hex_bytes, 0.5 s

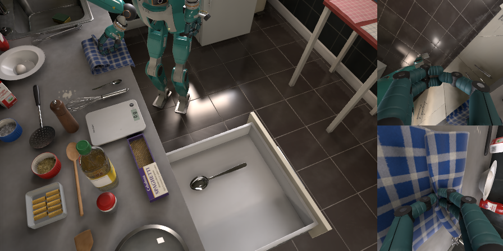R -421 893 1008, -64 73 -25, -68 -69 -26, 0, tips 0 -14 145, 12 2 146, -12 3 147. L 14 796 1001, 1 100 0, -52 0 -86, 0, tips 0 6 128, 12 -3 130, -12 -3 130. Base. Camera 1832, 0 84 54, 100 0 0

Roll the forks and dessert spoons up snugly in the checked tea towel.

800800800800800800D2280068A8A28009AA87E8009C987B800800800800800800FFF800800800800800800800800800800800800
